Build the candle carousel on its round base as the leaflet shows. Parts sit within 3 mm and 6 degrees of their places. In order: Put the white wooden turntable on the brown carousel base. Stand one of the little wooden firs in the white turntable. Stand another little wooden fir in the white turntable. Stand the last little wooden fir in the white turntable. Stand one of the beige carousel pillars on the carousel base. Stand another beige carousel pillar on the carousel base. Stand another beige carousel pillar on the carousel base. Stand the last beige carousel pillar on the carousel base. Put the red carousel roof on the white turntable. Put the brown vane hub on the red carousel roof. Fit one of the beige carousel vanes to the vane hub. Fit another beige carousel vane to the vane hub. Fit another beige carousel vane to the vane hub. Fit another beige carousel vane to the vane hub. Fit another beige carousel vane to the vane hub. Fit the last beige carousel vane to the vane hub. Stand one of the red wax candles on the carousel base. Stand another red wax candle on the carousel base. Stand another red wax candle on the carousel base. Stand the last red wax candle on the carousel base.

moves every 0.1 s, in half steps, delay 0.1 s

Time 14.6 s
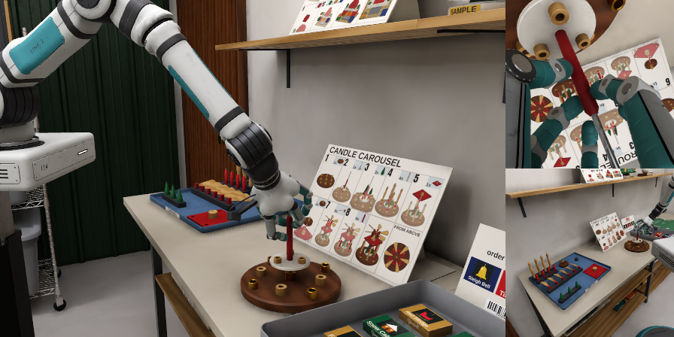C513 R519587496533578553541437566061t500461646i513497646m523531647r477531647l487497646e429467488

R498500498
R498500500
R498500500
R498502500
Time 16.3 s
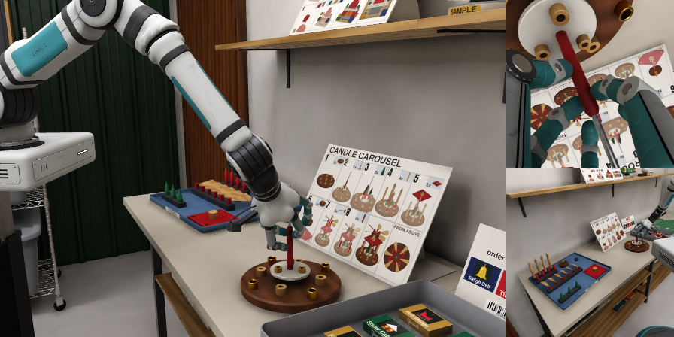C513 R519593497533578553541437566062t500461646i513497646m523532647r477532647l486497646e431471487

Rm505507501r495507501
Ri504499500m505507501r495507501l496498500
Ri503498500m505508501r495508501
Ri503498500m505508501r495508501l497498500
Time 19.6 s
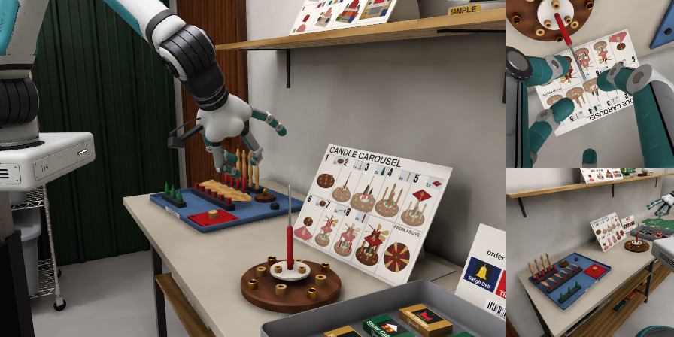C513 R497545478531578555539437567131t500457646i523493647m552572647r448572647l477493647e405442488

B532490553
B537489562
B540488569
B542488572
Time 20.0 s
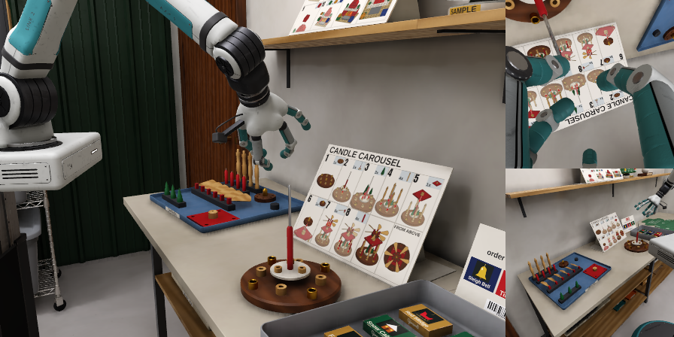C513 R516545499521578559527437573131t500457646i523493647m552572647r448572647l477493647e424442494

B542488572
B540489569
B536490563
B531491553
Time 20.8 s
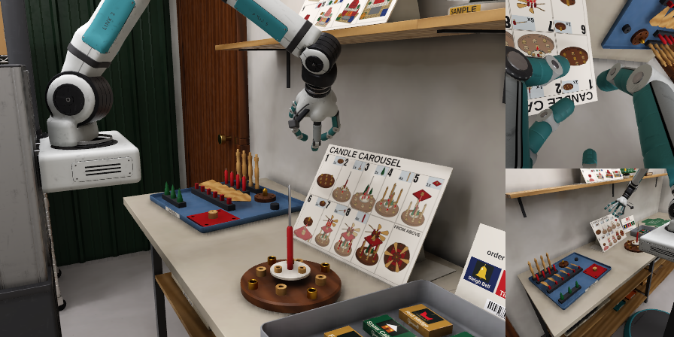C513 R539545547501578563502437578131t500457646i523493647m552572647r448572647l477493647e451442511

R498498498
hold
hold
R466516535498494498500
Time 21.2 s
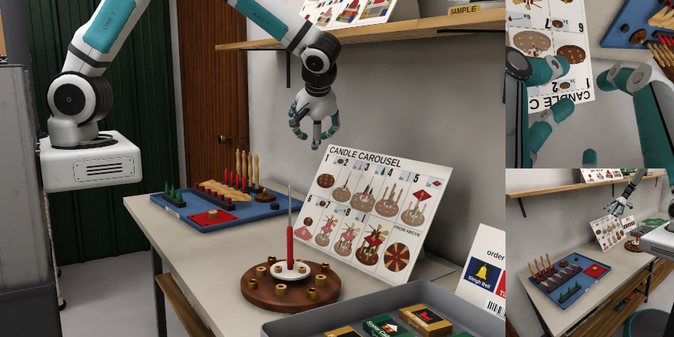C513 R539545547502578563502437578131t500457646i523493647m552572647r448572647l477493647e451442510

R431532570496490497500
R414536584494488497500
R416536582494488499500
R418536580494486499500
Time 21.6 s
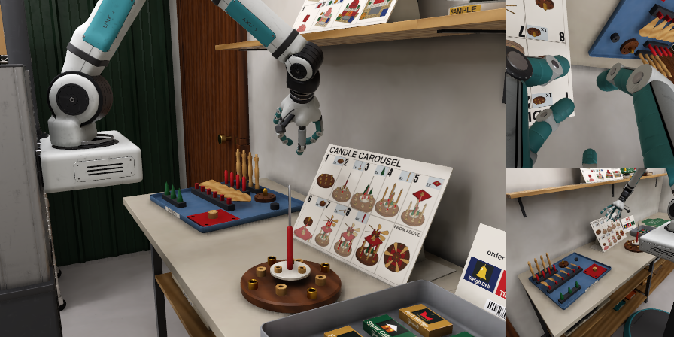C513 R525552562498580560495440580131t500457646i523493647m552572647r448572647l477493647e445439517

R420536579494486499500
R420536579496488497500
R418536580496488497500
R418536580496486499500
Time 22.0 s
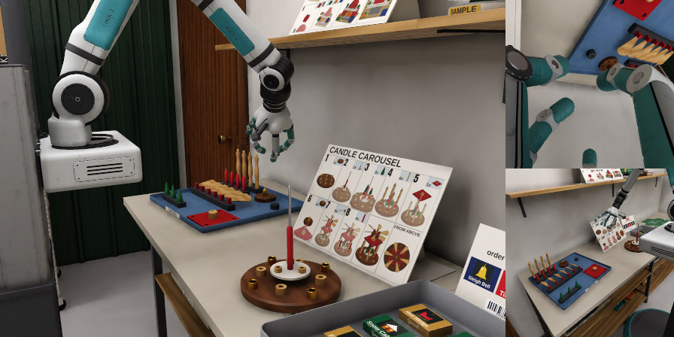C513 R507561580494583556486444582131t500457646i523493647m552572647r448572647l477493647e441437524

R420536579496486499500
R422536579496488499500
R420536579496488501500
R420536577496486501500
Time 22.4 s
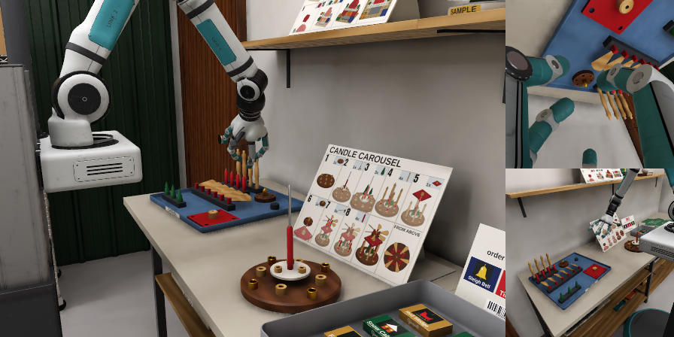C513 R490569598490585552478447582131t500457646i523493647m552572647r448572647l477493647e439438534

R420536577496486499500
R420536577498486498500
R420536579498486500500
R422536579498488500500
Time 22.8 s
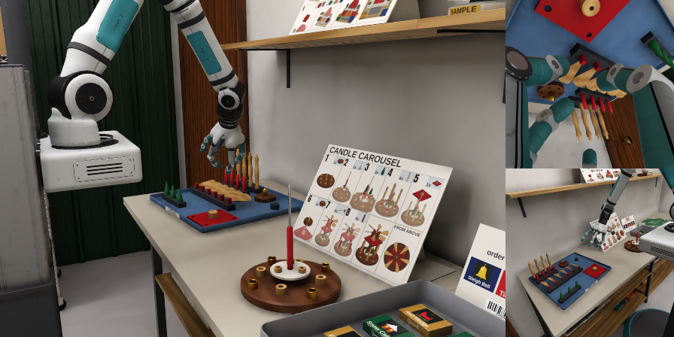C513 R472578616485587547469450581131t500457646i523493647m552572647r448572647l477493647e437442546

R422536579498488500500
R420536577498486500500
R420536579498486500500
R422536579498486500500
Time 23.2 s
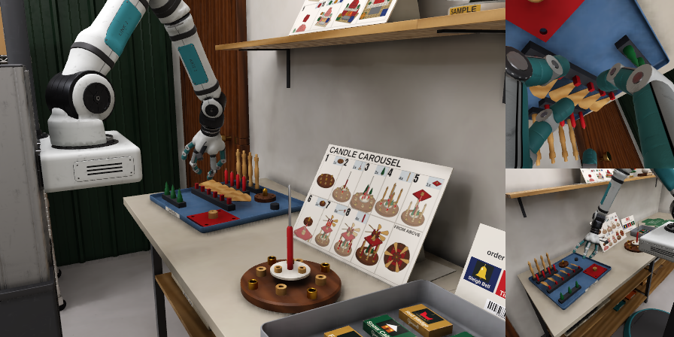C513 R454587634480588543460453579131t500457646i523493647m552572647r448572647l477493647e434449560

R422534579498486500500
R422534579498486500500
R425538575498488500500
R444552552500492500500
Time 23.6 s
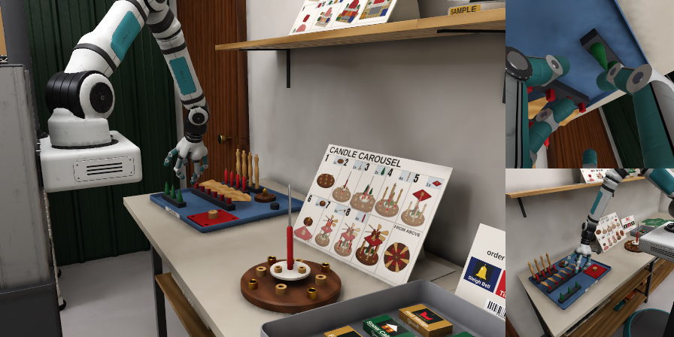C513 R437595652476589538452455575131t500457646i523493647m552572647r448572647l477493647e428458574

R470558528500494500500
R489538510
hold
R499498496
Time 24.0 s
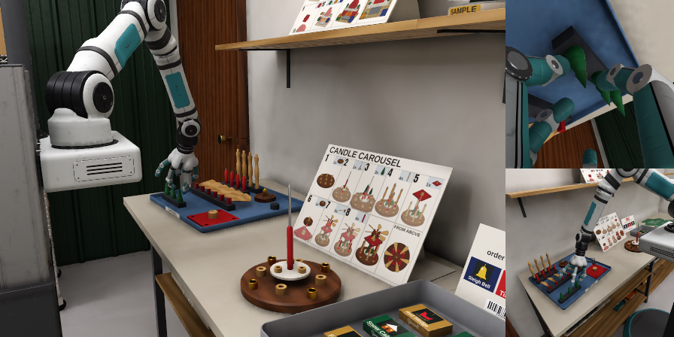C513 R431605658475589537450455574131t500457646i523493647m552572647r448572647l477493647e428465580

hold
R497502496
R497522496
R499542494502502502500
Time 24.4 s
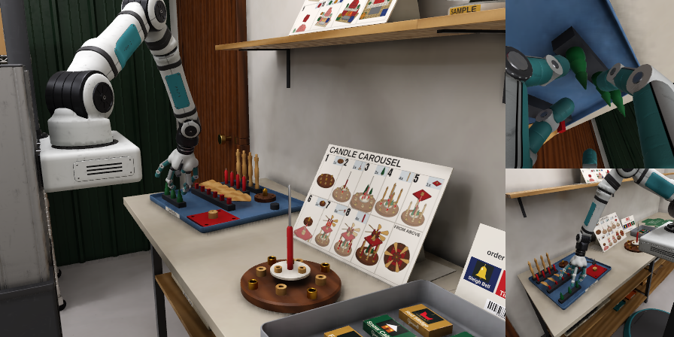C513 R431606658475589537450455574131t500457646i523493647m552572647r448572647l477493647e428466581

R499546494
R499538494500500500500
R499520496
R498504498
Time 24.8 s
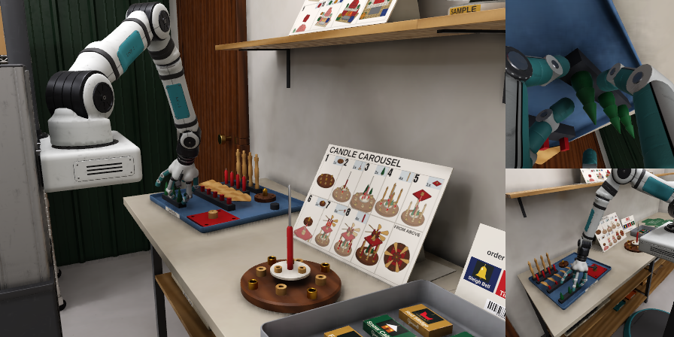C513 R431616657474589538450454574131t500457646i523492647m552572647r448572647l477493647e429472584

hold
hold
Ri496501500l504501500
hold
hold
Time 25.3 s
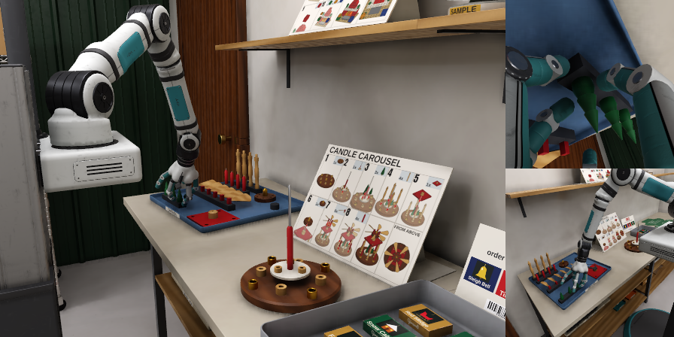C513 R430616658474589538450454574131t500457646i522493647m552572647r448572647l478493647e429472584

Ri497501500l504501500
Ri497501500l504501500
Ri497501500
Ri496501500l504501500
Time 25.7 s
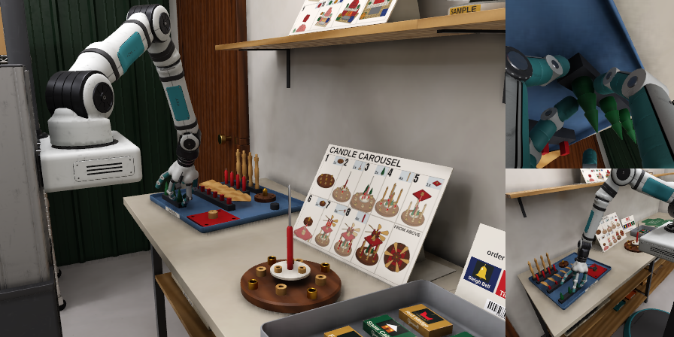C513 R430616658474589538450454574131t500457646i518494647m552572647r448572647l482495647e429472584

Ri496502499l505501499
Ri495502498l505501498
Ri494502498l506502498
hold
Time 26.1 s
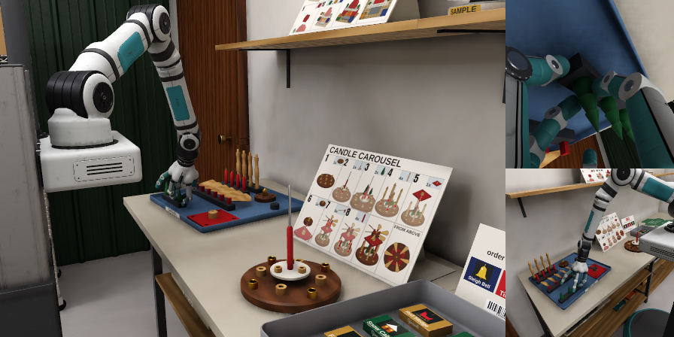C513 R430616658474589538450454574131t500457646i516496647m552572647r448572647l485495647e429472584

Rl506501498
R499494496
R501472494
R506448487
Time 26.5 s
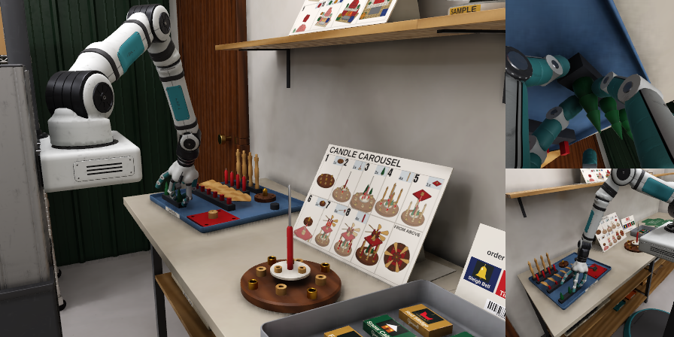C513 R430615657474589538450454574131t500457646i516496647m552572647r448572647l486496647e429470583

R527436458504502497500
R547438427505502495500
R558442409505502495500
R562446403505502493500
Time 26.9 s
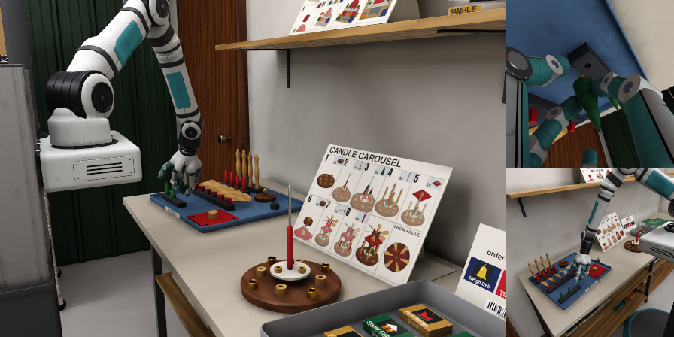C513 R438602647477588541450453573131t500457646i516496647m552572647r448572647l486496647e432457571

R561448401505502493500
R561448401503500494500
R563448401503500494500
R563446401505502495500
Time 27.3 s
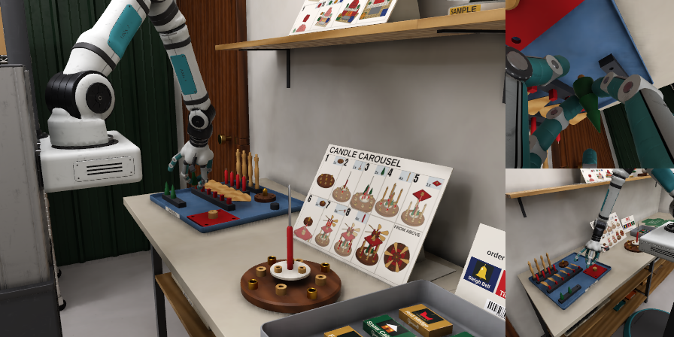C513 R452590626481588544449453572131t500457646i516496647m552572647r448572647l486496647e435445554

R563446401505502495500
R564448403505502493500
R564448403505502493500
R563448401503502494500
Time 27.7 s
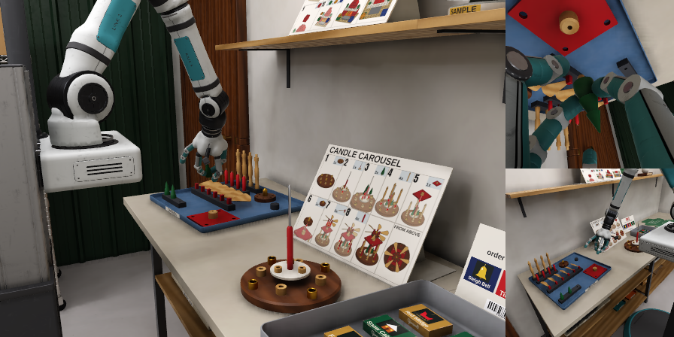C513 R466579605486586549448452570131t500457646i516496647m552572647r448572647l486496647e434437536

R563448401503502494500
R566448402505502495500
R566448402505502495500
R565446400505502493500
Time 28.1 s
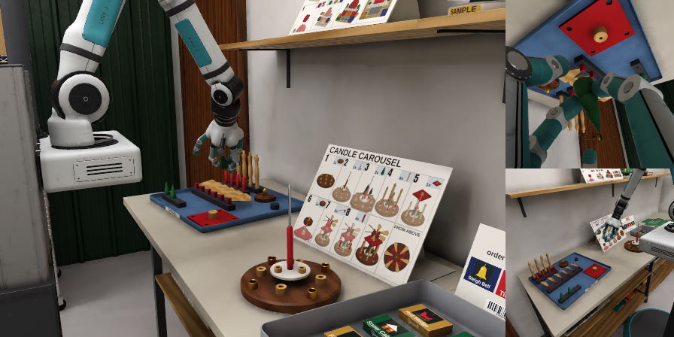C513 R480567583490584553447451569131t500457646i516496647m552572647r448572647l486496647e430433523

R563446401503502494500
R563448399503504494500
R559450395505510493500
R550454390509516493500
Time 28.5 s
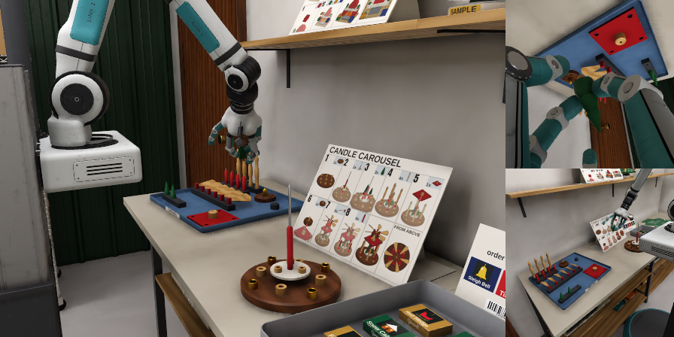C513 R494556562496583556447451569131t500457646i516496647m552572647r448572647l486496647e426431515

R539458386511524492500
R530464381513534492500
R518468377519542493500
R508474376526548495500
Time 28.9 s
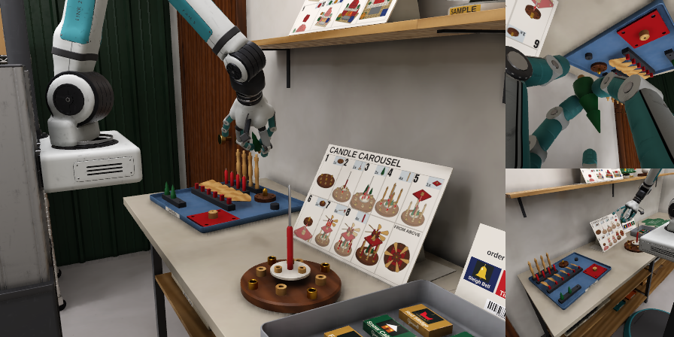C513 R502547537513576563459446574131t500457646i516496647m552572647r448572647l486496647e420430508

R500484377528550496500
R494498380529552502500
R492518382528552510500
R489542386523552519500
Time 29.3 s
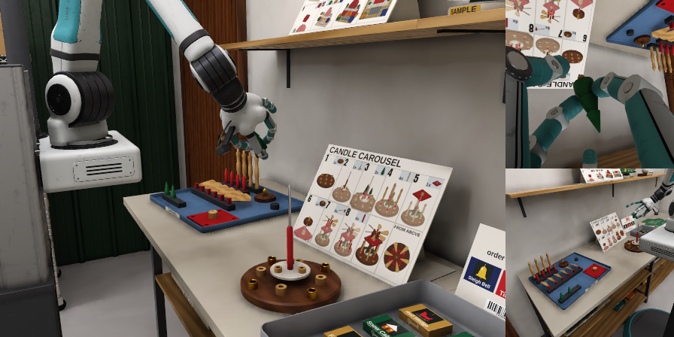C513 R503545511539562568487431571131t500457646i516496647m552572647r448572647l486496647e421431501

R487568401512548529500
R485588419503544536500
R484604438491540542500
R483612452484538545500
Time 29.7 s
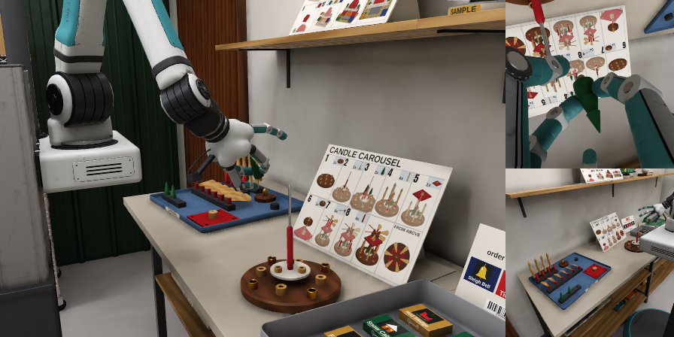C513 R500561490547567557527427563131t500457646i516496647m552572647r448572647l486496647e429435490

R487616461480538543500
R494614473479536539500
R523600503483528526500
R549580534488516516500
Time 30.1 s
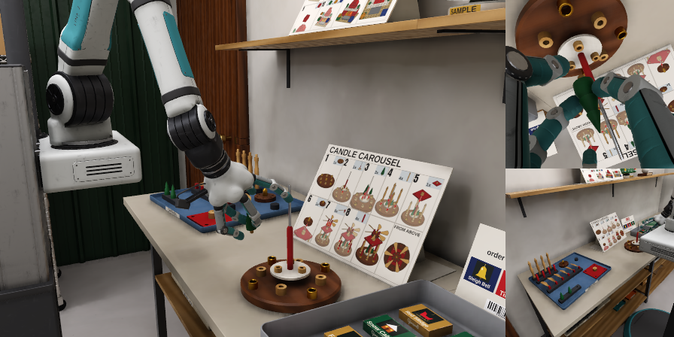C513 R498586482537586536562448559131t500457646i516496647m552572647r448572647l486496647e442441485

R557562549493508507500
R553548547
R539540537
R528532527
